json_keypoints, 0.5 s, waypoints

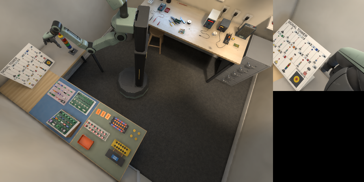R 788 133 1104, 17 13 -98, 98 3 18, 83, tips 19 -13 147, 19 125 148, 8 53 89, -14 48 80. Base. Camera -197 850 2076, 5 -33 -94, -99 -15 0
{"arm": {"points": [767.7, 117.1, 1221.1, 737.8, 131.4, 1094.8, 839.1, 134.7, 1113.1], "thumb": [19.5, -13.3, 147.4], "index": [19.4, 125.1, 148.3], "middle": [8.1, 52.6, 89.2], "ring": [-13.5, 48.5, 79.7]}, "base": [0.0, 0.0, 0.000]}

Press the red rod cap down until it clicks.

{"arm": {"points": [745.3, 183.4, 1201.6, 722.1, 197.1, 1073.9, 820.8, 210.0, 1098.6], "thumb": [19.4, -12.3, 147.6], "index": [19.5, 125.6, 148.2], "middle": [8.0, 52.7, 88.7], "ring": [-13.5, 48.5, 79.8]}}
